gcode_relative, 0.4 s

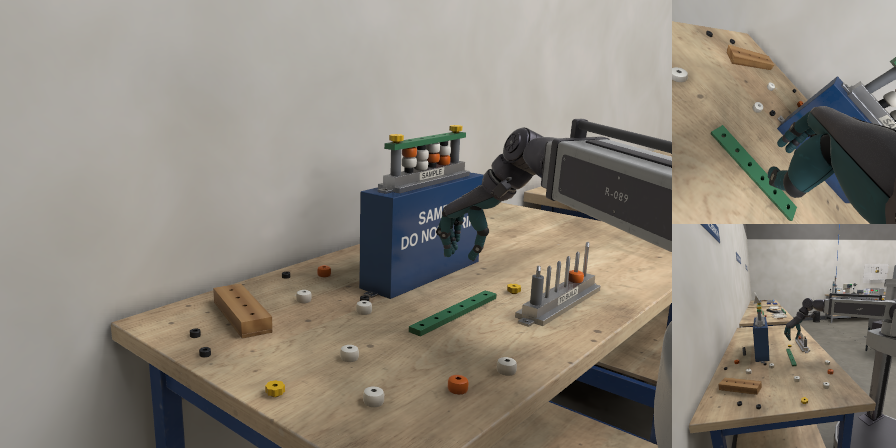R 479 -375 138, 0 -1 -100, 99 -14 0, 32, tips 15 24 122, 21 71 123, 4 71 123, -12 72 120, -28 74 107. Base. Camera 209 807 526, 39 -88 -27, -91 -41 0

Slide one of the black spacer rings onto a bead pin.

G91 G1 X71.0 Y64.2 Z-19.1 A-0.1 B0.3 C0.7 S31.9
